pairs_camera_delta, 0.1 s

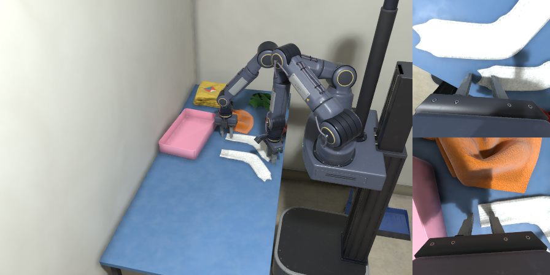R 109 -12 1911, 9 80 59, 96 9 -27, 35. L 311 98 1754, 1 76 65, -31 -61 73, 43. Base. Camera 1159, -3 -80 -60

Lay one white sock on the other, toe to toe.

R: position x=+1 y=+2 z=+0 grip=-4 | L: position x=-1 y=+0 z=+2 grip=-5 | base forward=+0 left=+0 turn_left=+0.0
